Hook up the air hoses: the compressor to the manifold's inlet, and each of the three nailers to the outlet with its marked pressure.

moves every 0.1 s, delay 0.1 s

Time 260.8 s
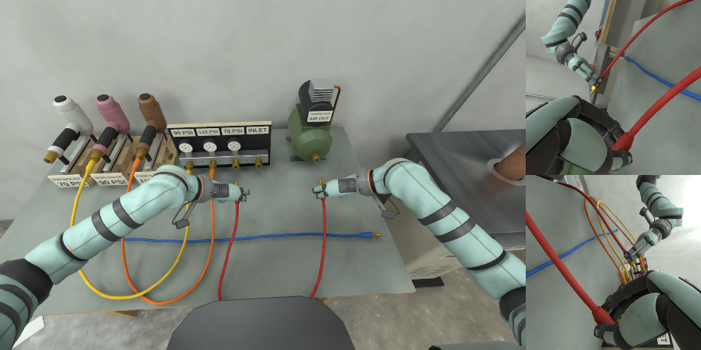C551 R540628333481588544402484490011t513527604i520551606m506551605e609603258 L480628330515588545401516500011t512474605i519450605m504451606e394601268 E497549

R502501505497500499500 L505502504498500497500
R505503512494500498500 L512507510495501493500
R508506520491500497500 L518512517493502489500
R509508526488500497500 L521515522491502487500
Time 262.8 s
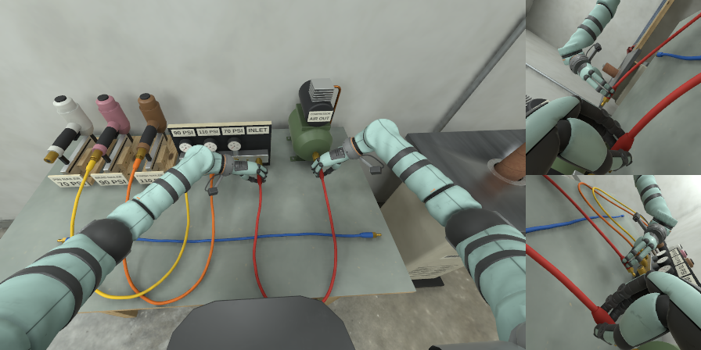C551 R545637361490598515401491494011t514527605i520551606m506551605e593592289 L495642358541589518410543496011t511474605i519450605m505450606e425599288 E497549

R498498511 L499498511
R499497507 L499498507501500501500
R499497503
L499498500
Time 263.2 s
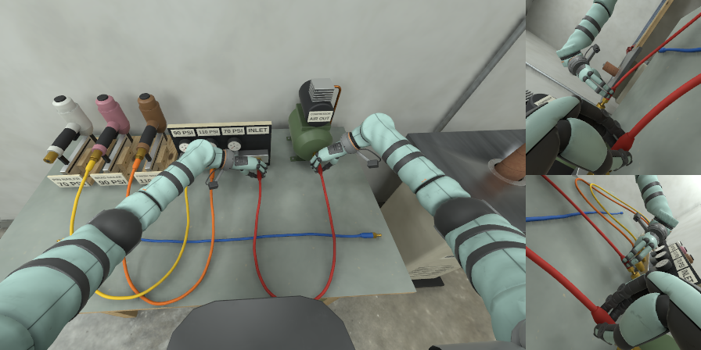C551 R545637365491599514401492494011t514527605i521551606m506551605e590590293 L495642362541590518409542497011t512474605i520450605m505450606e428597290 E497549

hold
hold
R500499502t501525490i498489496m498489495 L499498502t503475490i498511496m500514493
R499499505t504537479i496482492m498482491 L499498505t506462479i497518492m499520488
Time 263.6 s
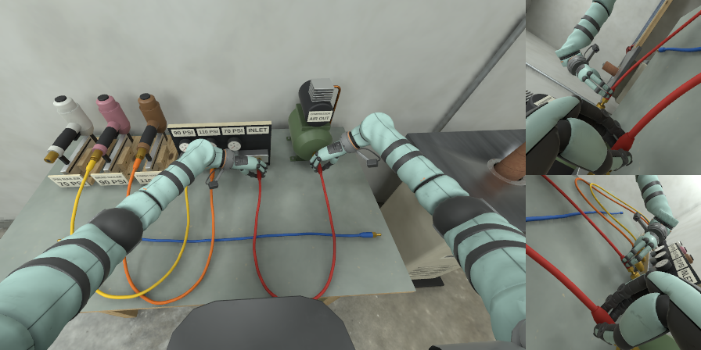C551 R545637365491599514401492494010t514528604i521551606m506551605e589590294 L495642362541590518409542497011t512474605i519450605m505450606e429597291 E497549

R499498508501501495500t506543470i495477489m498478487 L498498508500499505500t507455470i496522488m498524484
R499498510501501489500t505543470i495476488 L498499510499499511500i497523488
R499499509501500485500i496475487 L499500510499500515500m497525484
R499499508501500483500i495476488m499477486 L500499508499500517500i496523488
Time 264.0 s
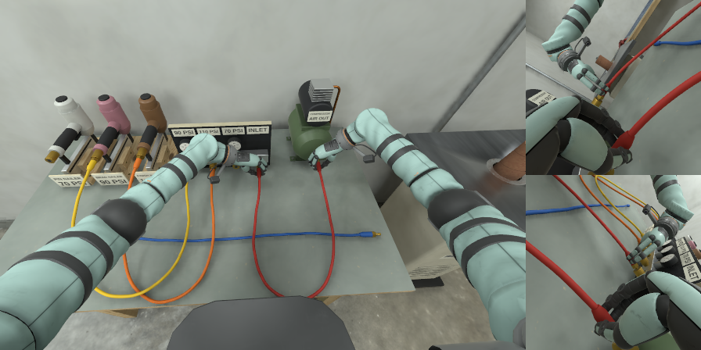C551 R545637369505599515400506494009t515529604i522551606m505551605e586588298 L495642366528594517404529497009t513472605i519450605m506450606e432592296 E497549

R498499508501501482500 L499499508499499519500
R497499508501501481500 L499499509499499519500
R497500509501501480500t505542470i494474487m499477486 L499499509499499519500
R498500509502501481500 L499499509499499519500t507456469i496523488
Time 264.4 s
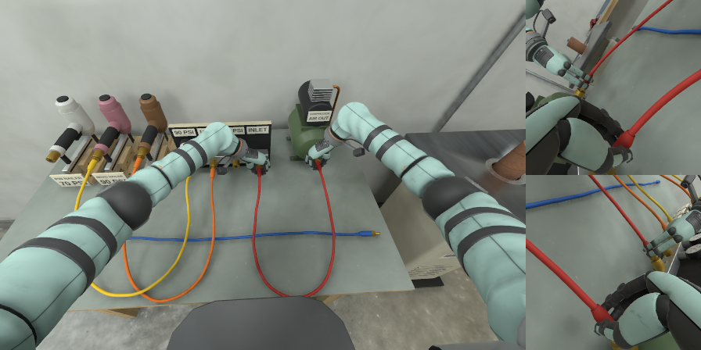C551 R545637370532593516406533494009t515530604i521552606m505551605e582584303 L495642367501599516400501496009t514472604i520450605m506450606e436585302 E497549

R498500509502501481500 L499499509499499519500
R498500508501501483500 L499499509500499517500
R500498506501500496500 L497499508501499504500
R503498507500500511500 L495499507501499490500
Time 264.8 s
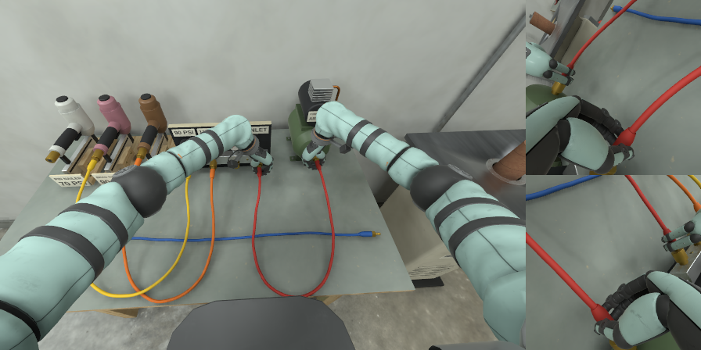C551 R544637370548586517413550494009t515530604i520552606m505552605e578582305 L495642367483597515401483497009t517471604i521449605m506450606e442580303 E497549

R504498507499501517500 L493499507501499483500
R503498507500501518500 L493499507501499481500
R503499507500501519500 L493499507502499481500
R503499507499501519500 L494500507502499481500
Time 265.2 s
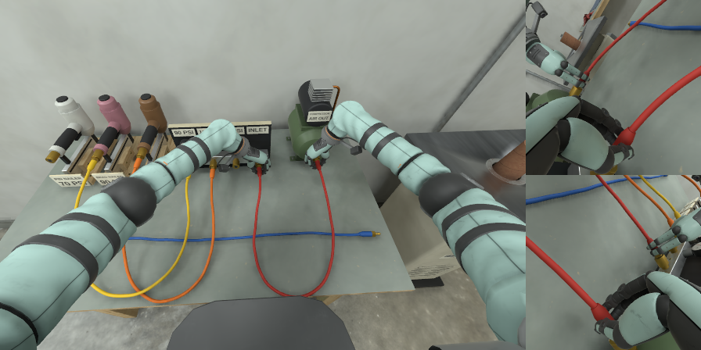C551 R545637370523596516403524494009t515531603i521552606m505552605e583584302 L495642368509598516401510497009t517471604i521449605m506449606e435587300 E497549

R503499508499501519500 L494500506501499481500
R503499508500501518500 L494500506501498482500
R502500507500501516500 L494500506501498484500
R502500507500501513500 L495500505501499487500
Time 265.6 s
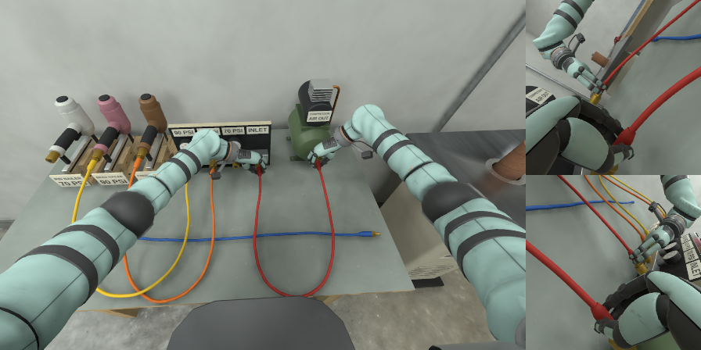C551 R545637371497599514400498493009t516531603i521553606m505552605e584587300 L494642368534592518407536497009t517471604i521449605m506449607e435592297 E497549

R501500507500502508500 L496500505500499492500
hold
hold
hold
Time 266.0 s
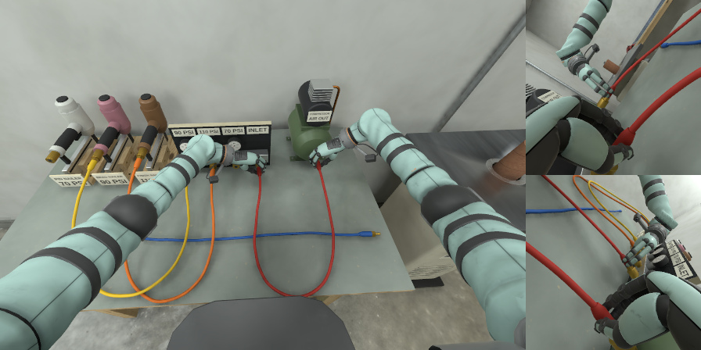C551 R545637371491599514401492494009t516531603i521553606m505553605e584588299 L494643368541590518409542497009t516471604i521449605m506449607e436592297 E497549

R499499502500501500500 L497499503
R500499498 L497499500
R500500496 L497499498
R500499495 L497499497
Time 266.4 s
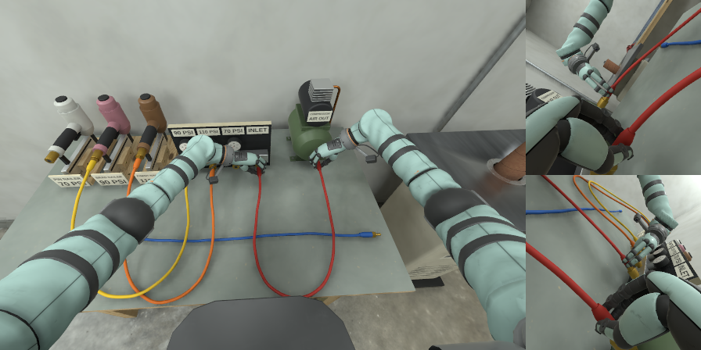C551 R545637368491599514401492494009t514531603i520553606m505553605e586589296 L494643366541590518409542496009t515471604i520449605m506449607e433594294 E497549

R500499495 L498498496
L498498496
L498498495
hold
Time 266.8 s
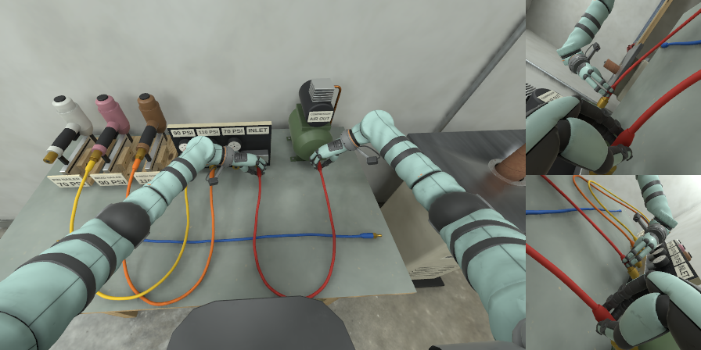C551 R546637367491599514401491494009t514531603i520553606m504553605e588589294 L494643365541590518409542496009t514471604i520449605m506449607e432595291 E497549

L498498495
hold
Rt507540471i496473486
hold
R500499496t505533481i497479490m500480490 Lt506465480i497519492m498521488
R500499497t502512496i499492498m500493498 L498498496t502487496i499507498m499508497
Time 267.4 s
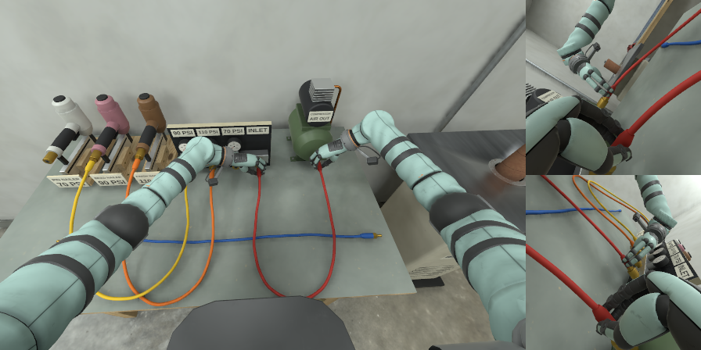C551 R546637367491599514401491494009t514531603i519553606m504553605e588589293 L494643364541589518409542496009t514471604i520449605m506449607e431596291 E497549

R500499498t500499500i500501500m501500500 L498498497t500501500i499499500m500499500
Ri500501500m501501500 Lt500501500i495498500
R500497498t500499500i500502500m500502500 L498497497t500502499i498499499m500499499
R501489495t500499499i500502499m500502499 L494489495i499499499m500499499
